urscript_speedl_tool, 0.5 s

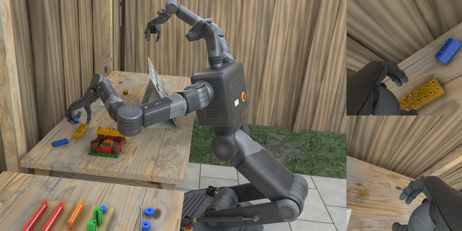R -98 371 2067, 0 100 0, -88 0 47, 44, tips 15 17 124, 24 76 125, 6 76 126, -10 40 66, -22 40 59. L -392 665 1474, 0 100 0, 100 0 -2, 54, tips 15 -12 124, 24 -81 125, 6 -81 125, -10 -40 66, -21 -39 60. Base. Camera 724, 2 38 92, 100 -6 0

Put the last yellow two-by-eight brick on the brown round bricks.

speedl(in_tool([-0.001, 0.000, 0.000, 0.00, 0.00, 0.00]), a=5) # right
rq_move(139) # right
set_thumb([0.000, 0.000, 0.000]) # right
set_index([0.000, 0.000, 0.000]) # right
set_middle([0.000, 0.000, 0.000]) # right
set_ring([0.000, 0.000, 0.000]) # right
set_little([0.000, 0.000, 0.000]) # right
speedl(in_tool([-0.001, -0.001, 0.057, 0.00, 0.00, 0.00]), a=5) # left
rq_move(157) # left
set_thumb([0.000, -0.009, 0.000]) # left
set_index([0.000, 0.010, 0.000]) # left
set_middle([0.000, 0.009, 0.000]) # left
set_ring([0.000, 0.000, 0.000]) # left
set_little([0.000, 0.000, 0.000]) # left
set_base([0.000, 0.000, 0.000])
